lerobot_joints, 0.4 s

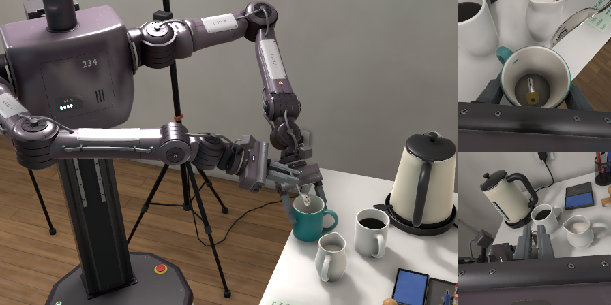R joints 85 -13 -94 61 -18 -7 -68, 546 377 1033, 34 85 -40, 80 -49 -34, 8. L joints 70 95 -99 110 -17 -12 -90, 509 444 868, 70 -5 -71, -8 -100 0, 77. Torso joints 704. Camera 1519 -176 1873, -76 31 -57, 41 91 -4
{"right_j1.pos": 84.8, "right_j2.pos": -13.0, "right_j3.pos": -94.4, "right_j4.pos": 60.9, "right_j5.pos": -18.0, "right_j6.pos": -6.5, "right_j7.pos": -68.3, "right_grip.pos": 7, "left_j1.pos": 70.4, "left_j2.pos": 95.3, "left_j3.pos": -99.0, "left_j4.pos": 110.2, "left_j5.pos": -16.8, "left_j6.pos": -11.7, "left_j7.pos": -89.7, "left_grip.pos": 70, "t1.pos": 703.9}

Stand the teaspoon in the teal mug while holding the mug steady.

{"right_j1.pos": 84.8, "right_j2.pos": -12.9, "right_j3.pos": -94.4, "right_j4.pos": 61.0, "right_j5.pos": -18.0, "right_j6.pos": -6.6, "right_j7.pos": -68.3, "right_grip.pos": 0, "left_j1.pos": 70.0, "left_j2.pos": 89.4, "left_j3.pos": -97.9, "left_j4.pos": 104.5, "left_j5.pos": -17.4, "left_j6.pos": -4.6, "left_j7.pos": -95.2, "left_grip.pos": 61, "t1.pos": 704.0}
